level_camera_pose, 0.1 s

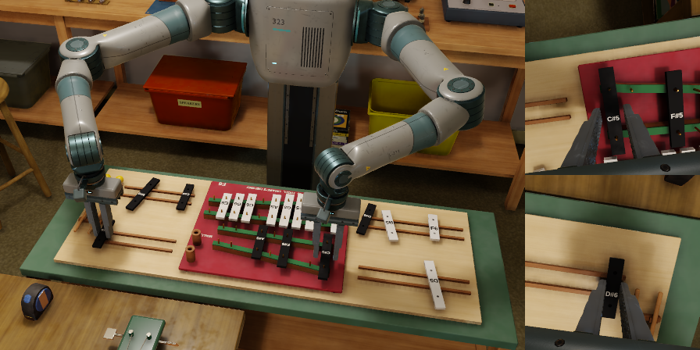R -396 1053 1053, 0 100 0, -98 0 17, 21. L 161 1029 961, 0 100 0, -99 1 17, 35. Base. Camera 1909, 1 64 77, 100 -1 0
R401763513500600500402500517021 L540757490500600500401501517035 B500500500

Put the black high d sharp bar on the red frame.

R402756513500600500402500518000 L541752490
